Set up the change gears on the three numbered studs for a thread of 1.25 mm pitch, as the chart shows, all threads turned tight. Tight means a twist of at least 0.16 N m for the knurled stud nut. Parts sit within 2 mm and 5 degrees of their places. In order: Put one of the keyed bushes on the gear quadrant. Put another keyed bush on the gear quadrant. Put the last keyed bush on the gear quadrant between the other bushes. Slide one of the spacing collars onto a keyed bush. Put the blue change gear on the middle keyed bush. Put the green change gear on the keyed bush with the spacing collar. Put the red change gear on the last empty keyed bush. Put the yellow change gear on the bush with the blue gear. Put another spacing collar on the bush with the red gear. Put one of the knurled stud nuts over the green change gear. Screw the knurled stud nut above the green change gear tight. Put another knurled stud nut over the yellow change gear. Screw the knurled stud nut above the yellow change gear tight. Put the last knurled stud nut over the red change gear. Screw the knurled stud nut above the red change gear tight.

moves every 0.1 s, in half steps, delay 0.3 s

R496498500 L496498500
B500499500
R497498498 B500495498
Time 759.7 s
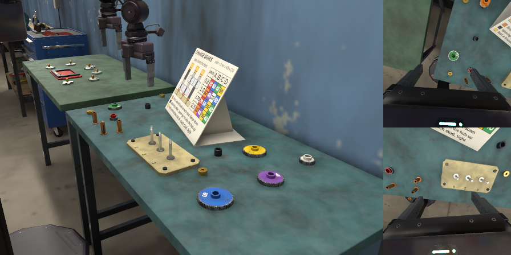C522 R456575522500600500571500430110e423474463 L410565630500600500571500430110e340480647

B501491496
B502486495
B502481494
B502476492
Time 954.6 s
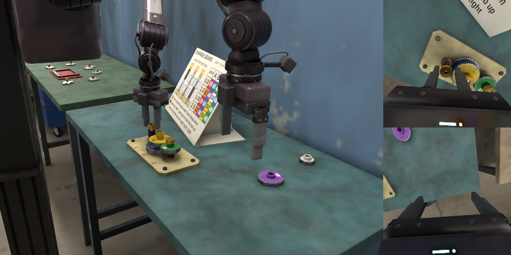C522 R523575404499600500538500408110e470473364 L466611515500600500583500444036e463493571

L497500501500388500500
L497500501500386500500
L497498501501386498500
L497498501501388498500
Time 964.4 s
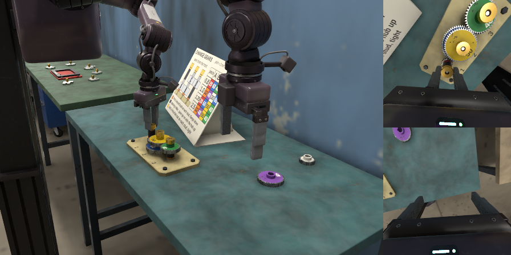C522 R523575404500600500538500408110e470473363 L465612515500600500440500420027e452516583

L497498501500612500500e516470489
L497498501500614500500
L497498501500614500500
L499498502500612500500e514472485
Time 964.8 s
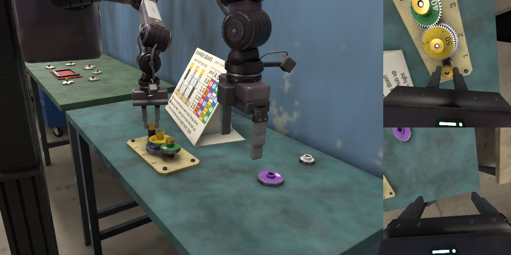C522 R523575404500600500538500408110e470473363 L465612515500600500400500495027e454511581

L499498502500612500500
L500498500500614500500e518466483
L500498500500612500500
L500498500500612500500
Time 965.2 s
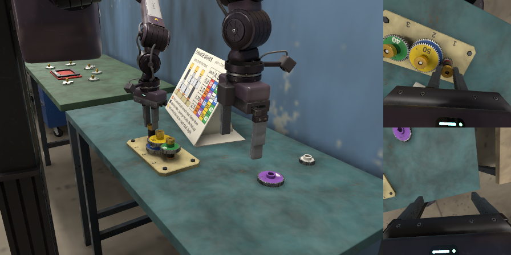C522 R523575404500600500538500408110e470473363 L465612515500600500432500573027e458505579

L500498500500612500500e516466474
L500498500500614500500
L500498500498614499500e503488495
L500498500498612499500e499504502
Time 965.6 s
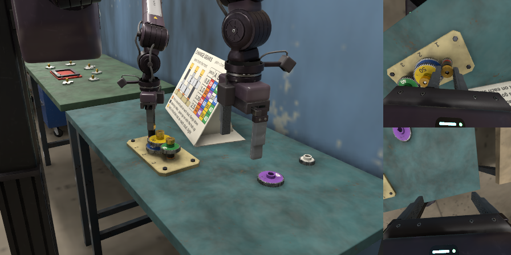C522 R523575404500600500538500408110e470473363 L465612515499600500512500599027e461498575

L498498499498612499500e501502498
L499498497498614499500e499506502
L499498497498612499500e500502500
L499498497498612499500e498504503
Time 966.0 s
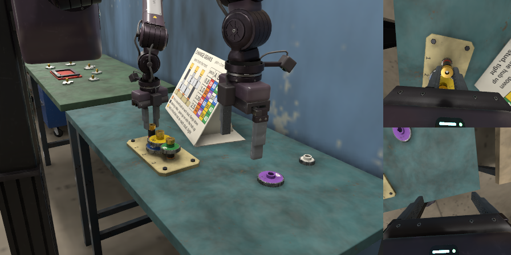C522 R523576404500600500538500408110e469474363 L465612515500600500584500554027e462494572

L499498497500614500500
L498498499500588500500
L498498499498540499500
hold
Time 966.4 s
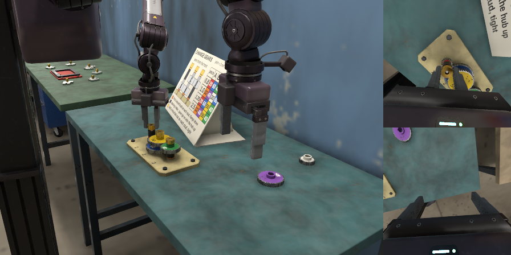C522 R523575404500600500538500408110e470473363 L465612516500600500596500471027e462494572

hold
L498498499500500500510
L498498499500500500509
hold
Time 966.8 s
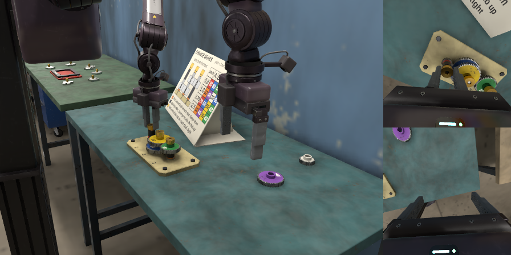C522 R523575404500600500538500408110e469473363 L465612515500600500583500444027e463492570

hold
hold
hold
L496500502500492500500
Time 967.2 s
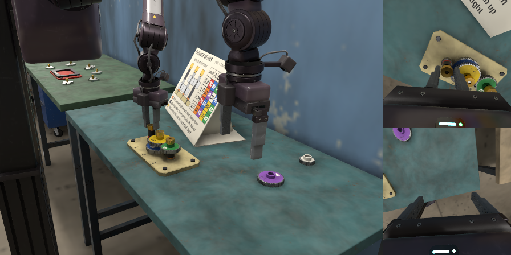C522 R523575404500600500538500408110e469473363 L465612515500600500583500444036e463492570

L496500502500452500500
L497500501498408499500
L497500501500390500500
L497498501500388500500
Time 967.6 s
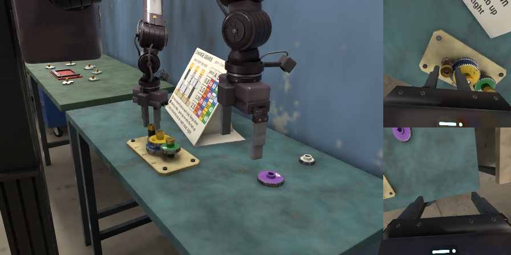C522 R523575404500600500538500408110e469473363 L465612515500600500587500451036e463492570

L497498501500386500500
L497500501500386500500
L497500501501388498500
L496500502501388498500
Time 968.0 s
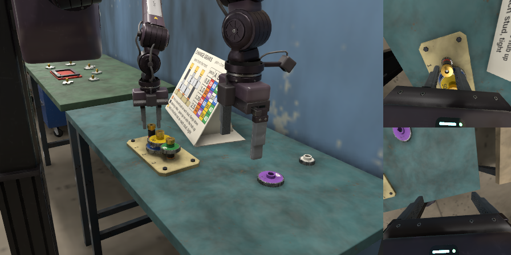C522 R523575404500600500538500408110e470473363 L465612515500600500595500531036e460499575

L497500501500388500500e489524510
L497500501500386500500
L497498501500386500500
L497498501500388500500
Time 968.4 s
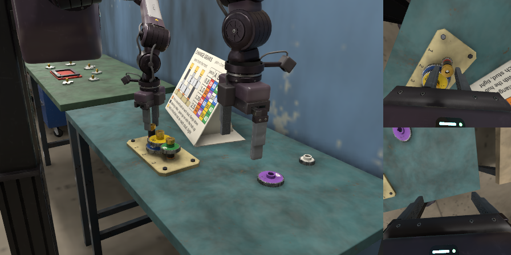C522 R523575404500600500538500408110e470473363 L465612515500600500537500593036e457507579

L497500501500388500500
L497500501501388498500e491522504
L497500501501388498500e498508499
L497500501500386500500e501500498
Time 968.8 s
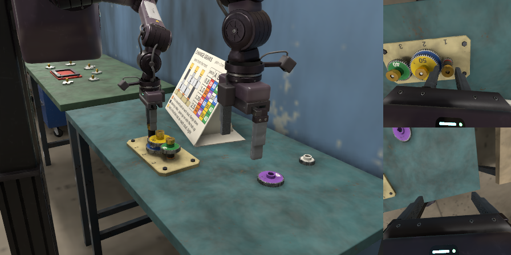C522 R523575404500600500538500408110e470473363 L465612515499600500452500588036e454513582

L497500501500386500500
L499498502500388500500e501500498
L496498502500388500500e503494499
L497498501500388500500e504494498
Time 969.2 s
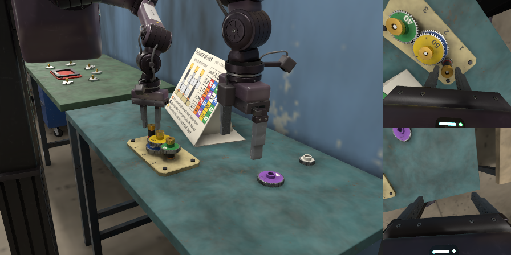C522 R523575404500600500538500408110e470473363 L465612515500600500402500519036e452516582

L497500501500388500500e503496499
L497500501500388500500
L497500501500388500500e490520505
L497500501500394500465
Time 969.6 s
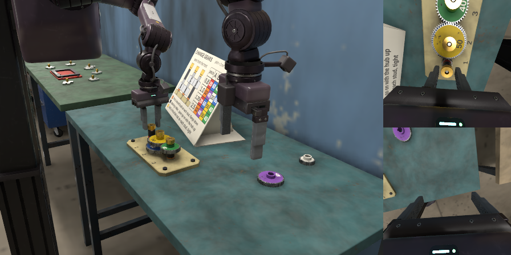C522 R523575404500600500538500408110e470473363 L465612515500600500422500438036e452516582

L497498501500434500500
L497498501
hold
hold
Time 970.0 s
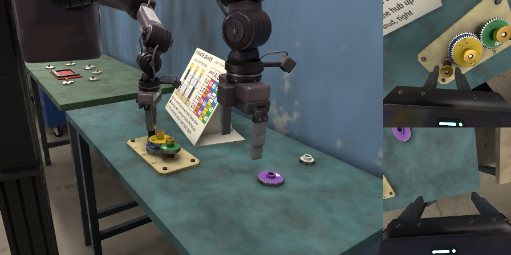C522 R523575404500600500538500408110e470473363 L465612515500600500490500401036e450519583

hold
L497500501498508499500
L497500501498548499500
L497500501500592500500e514476497
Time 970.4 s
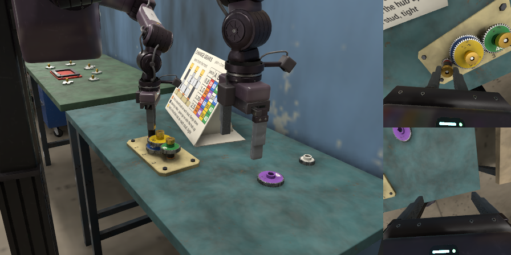C522 R523575404500600500538500408110e470473363 L465612515500600500494500400027e450520583

L497500501500610500500
L497500501500612500500
L497500501500612500500e515476490
L497500501500612500500
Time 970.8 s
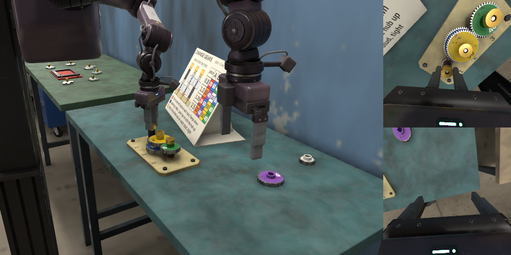C522 R523575404500600500538500408110e470473363 L465612515500600500448500414027e451517583

L497500501500612500500
L497500501500612500500e516470489
L497500501500614500500
L499500502500614500500
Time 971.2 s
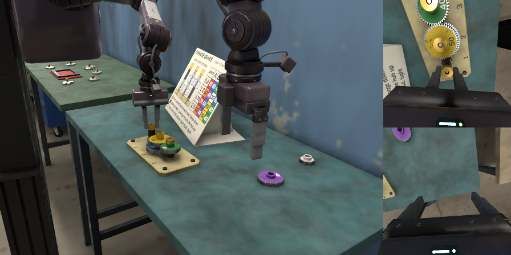C522 R523575404500600500538500408110e470473363 L465612515500600500401500484027e454512581

L499500502500612500500e516470482
L499500502500612500500
L500500500500614500500
L500500500500614500500e515466479
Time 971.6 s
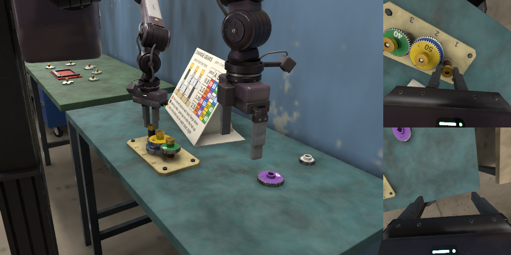C522 R523575404500600500538500408110e470473363 L465612515500600500424500565027e457506579

L500500500500612500500
L500500500500612500500
L500500500498612499500e505488491
L500500500498612499500e502498497
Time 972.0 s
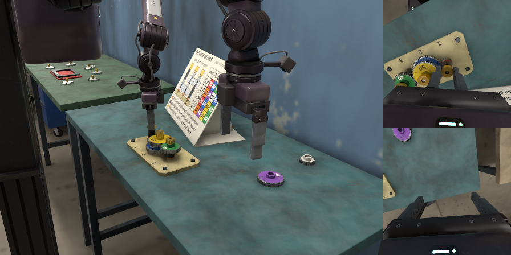C522 R523576404500600500538500408110e470474363 L465612515499600500502500600027e461498575

L500500500498614499500e501502498
L498500499498614499500e501500498
L498500499498612499500e500502500
L499500497500612500500e499506502
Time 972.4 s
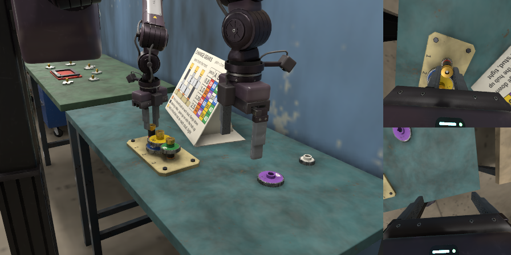C522 R523575404500600500538500408110e470473363 L465612515500600500578500563027e462495572

L498500499500614500500e501502498
L498500499498606499500
L498500499500564500500
L498500499499522502500
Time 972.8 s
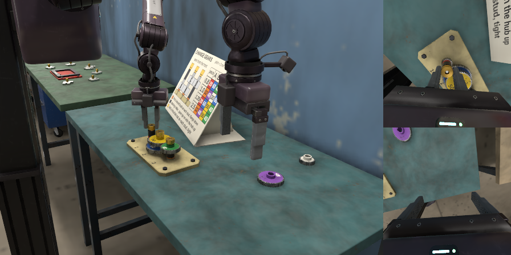C522 R523576404500600500538500408110e469474363 L465612515500600501598500481027e462495572

hold
hold
L498500499498498499510
L498500499500498500509
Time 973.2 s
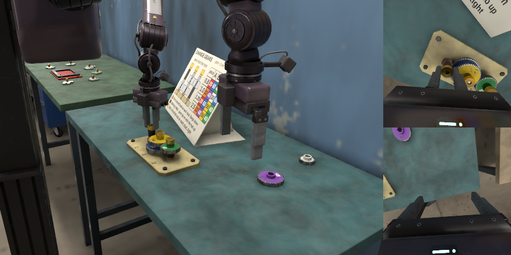C522 R523575404500600500538500408110e470473363 L465612515500600500583500444027e463493571

hold
hold
hold
hold
L496498500498492499500
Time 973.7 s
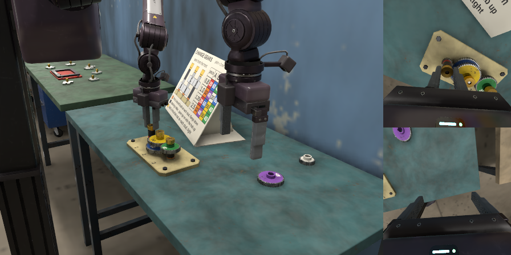C522 R523575404500600500538500408110e470473363 L465612515500600500583501444027e463493570

L495498501498452499500
L496500502500408500500
L498500503500390500500
L499500502500388500500
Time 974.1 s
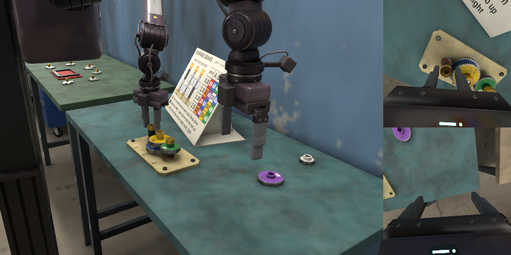C522 R523575404499600500538500408110e470473363 L465612515500600500584500446036e463493571

L497500501500388500500
L497500501501388498500
L497498501500388500500e488526512
L497498501500388500500
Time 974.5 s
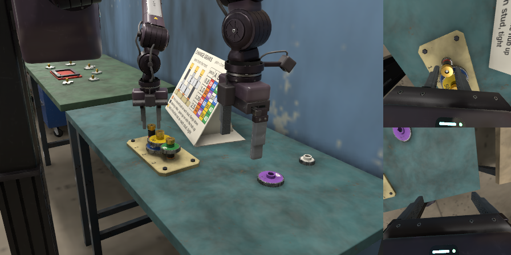C522 R523575404500600500538500408110e470473363 L465612515500600500598500521036e460500576

L497500501500386500500
L497500501500386500500
L497500501500388500500e490524505
L497500501500388500500
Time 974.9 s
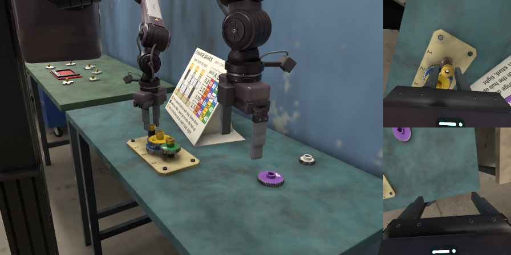C522 R523575404500600500538500408110e470473363 L465612515500600500547500588036e457506579

L497498501500388500500
L496500502502388501500
L497500501502388501500e498512499
L497500501501386498500e504496498
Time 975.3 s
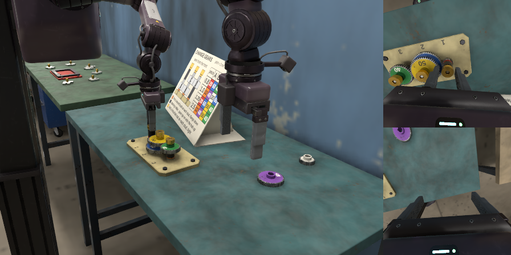C522 R523575404500600500538500408110e470473363 L465612515500600500462500593036e454513582

L497498501501386498500
L497498501500388500500e502496501
L497500501500388500500
L499498502500388500500e497506501
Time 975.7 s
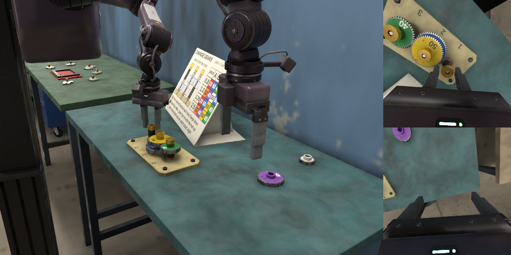C522 R523575404500600500538500408110e470473363 L465612515500600500405500530036e452516582

L497500501500388500500e502498501
L497500501500386500500e500500500
L497500501500386500500
L497498501500396500465
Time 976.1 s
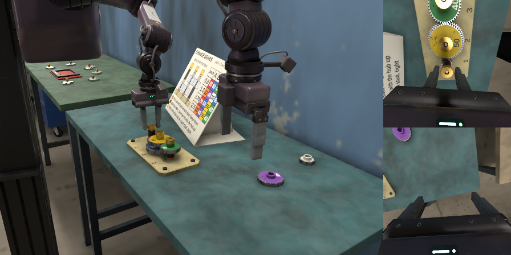C522 R523575404500600500538500408110e470473363 L465612515499600500415500447036e452517583

L496498502500436500500
hold
L497500501
L498500499500500500500
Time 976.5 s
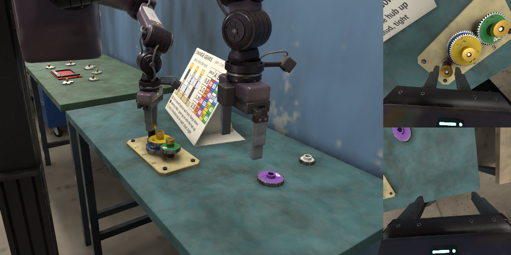C522 R523575404500600500538500408110e470473363 L465612515499600500484500401036e450520583

hold
L498500499498508499500
L498500499498548499500e508484498
L498500499500592500500
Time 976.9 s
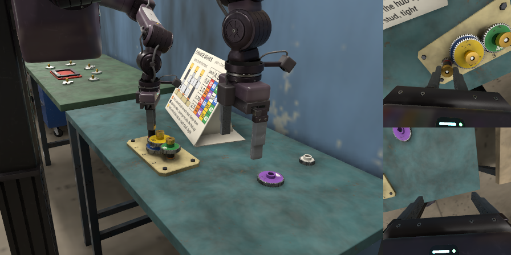C522 R523575404500600500538500408110e470473363 L465612515499600500493500400027e450520583

L498500499500608500500
L498500499498612499500
L498500499498612499500e513474494
L498500499500612500500
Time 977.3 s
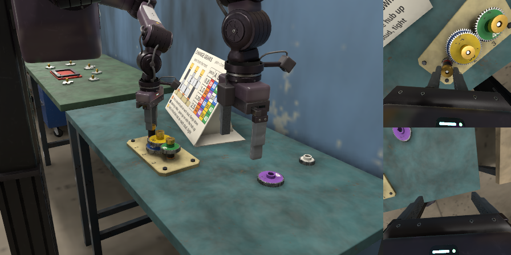C522 R523575404500600500538500408110e470473363 L465612515499600500458500409027e451517583

L498500499500612500500e517470492
L498500499498612499500
L498500499500612500500
L498500499500612500500e516472486
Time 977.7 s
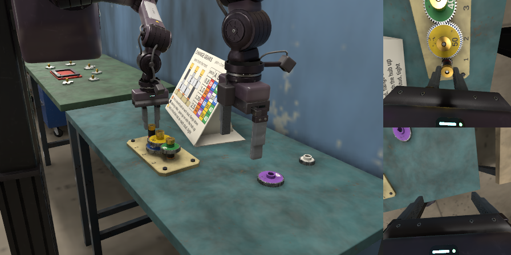C522 R523575404500600500538500408110e470473363 L465612515499600500404500473027e454512581

L498500499498614499500
L498500499500614500500e516470486
L498500499500612500500
L498500499499612502500e513468482
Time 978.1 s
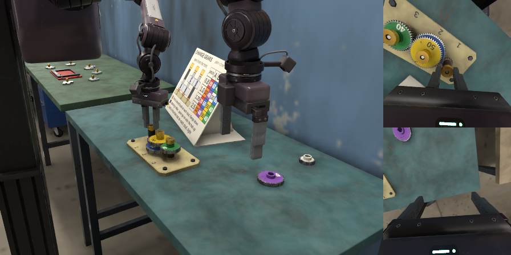C522 R523575404500600500538500408110e470473363 L465612515500600501417499556027e458506578

L498500499499612502500
L498500499500612500500
L498500499498612499500e506486490
L498500499498608499500e501494498
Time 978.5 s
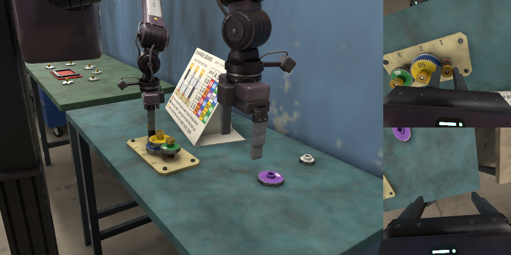C522 R523575404500600500538500408110e470473363 L465612515500600501490499599027e461499575

L498500499498590499500e497504505
L498500499500568500500
L498500499500558500500
L498500499500552500500
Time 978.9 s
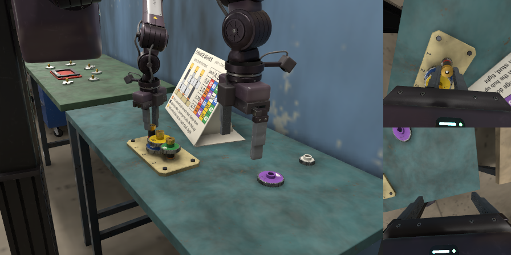C522 R523575404500600500538500408110e470473363 L465612515500600501568500573027e462495572

L498500499500534500500
hold
hold
hold
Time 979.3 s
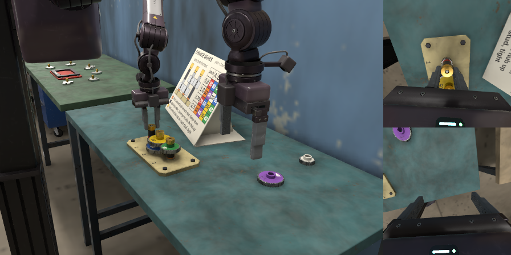C522 R523575404500600500538500408110e470473363 L465612515500600500594500535027e463494571

hold
L498500503500500500514
hold
hold
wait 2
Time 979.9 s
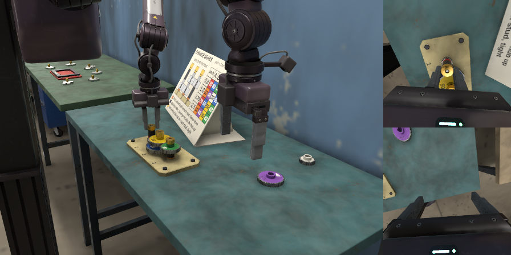C522 R523575404500600500538500408110e470473363 L465612515500600500595500530027e463493571

hold
hold
hold
hold
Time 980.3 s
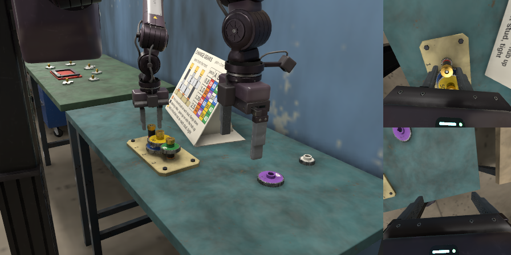C522 R523575404500600500538500408110e470473363 L465612515500600500595500530041e463493571

hold
L495498501
hold
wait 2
L497476505
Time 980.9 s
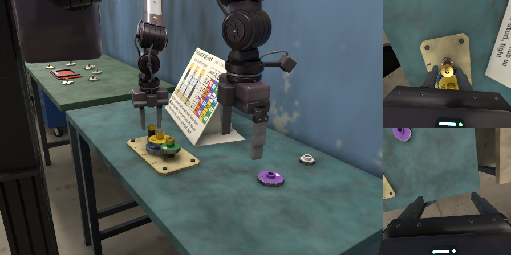C522 R523575404500600500538500408110e470473363 L465612515500600500595500530041e463493571

L493454515498498499506e478472529
L483458548498492499500e449490565
L472470584500486500512e417506597
L464484605500482500500e386530611
L462494613500480500509e362542603
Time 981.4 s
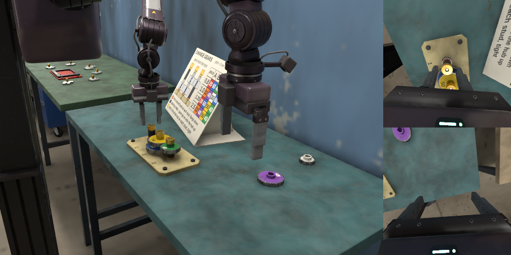C522 R523575404499600500538500408110e470473363 L465607517500600500595500531041e461490574

L461500614500480500500e350540585
L462498613500480500506e345530563
L462498613502480501500e352516536
L463498611502480501506e364510520
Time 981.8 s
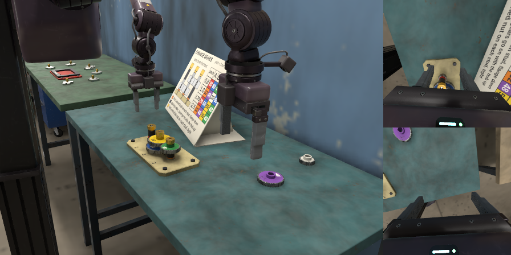C522 R523575404500600500538500408110e470473363 L458603538500600500590500543060e436495597

L465498612501478498500e370510503
L462500613500478500506
L462498608500480500500
L468496600502482501500
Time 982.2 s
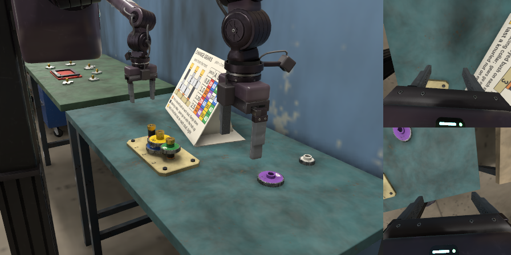C522 R522575404500600500538500408110e470473363 L451602563500600500583500556072e402499607

L475498576502486501500e462498489
L485500547500492500500
L493500524
L497500505502498501503
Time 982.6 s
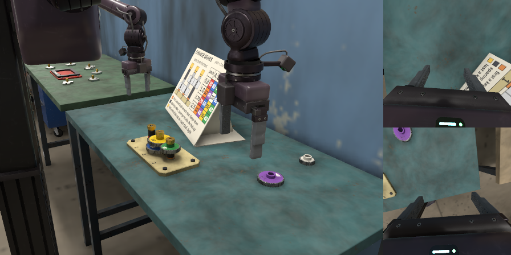C522 R522575404500600500538500408110e469474363 L443602587500600500573500568078e379502604

L498498499
hold
hold
hold
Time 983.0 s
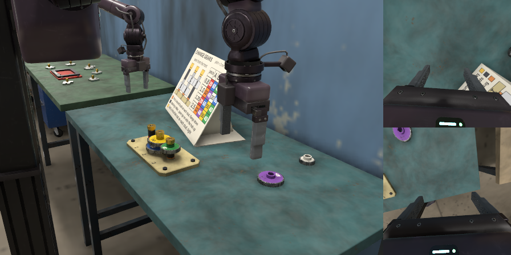C522 R523575404500600500538500408110e470473363 L442602594500600500570500571078e376501604

hold
hold
hold
hold
hold
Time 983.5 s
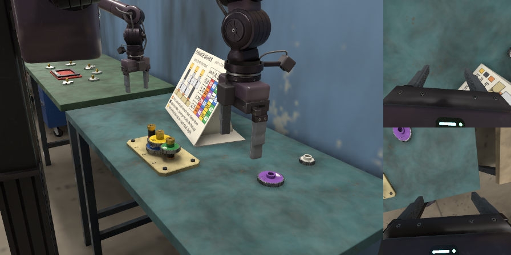C522 R523575404500600500538500408110e470473363 L442602594500600500570500571081e376501604

L499498497
hold
L498500499
hold
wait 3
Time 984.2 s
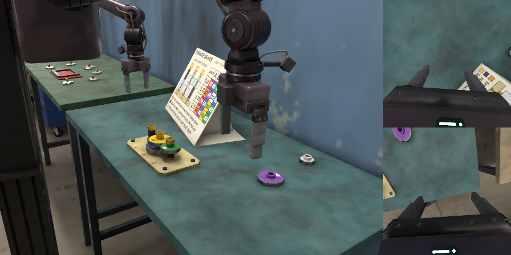C522 R523575404500600500538500408110e470473363 L442602594500600500570500571081e376501604

hold
hold
hold
hold
